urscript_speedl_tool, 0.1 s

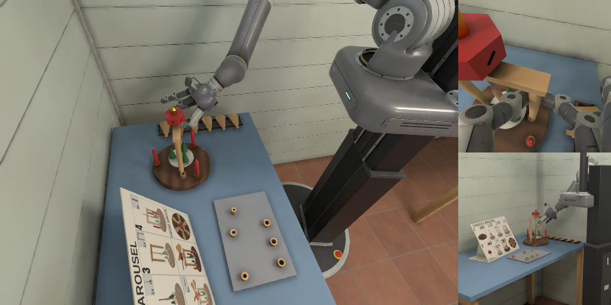R -152 583 644, -71 63 -32, -41 -1 91, 11, tips 0 -18 175, 30 103 173, 0 16 177, -30 103 173. Base. Camera 774, 5 76 65, 100 -6 0

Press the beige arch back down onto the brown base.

speedl(in_tool([0.000, 0.000, 0.000, 0.00, 0.00, 0.00]), a=5)
rq_move(255)
set_thumb([0.000, 0.000, 0.000])
set_index([0.000, 0.015, -0.013])
set_middle([0.000, 0.000, 0.000])
set_ring([0.000, -0.010, 0.006])
set_base([0.000, 0.000, 0.00])
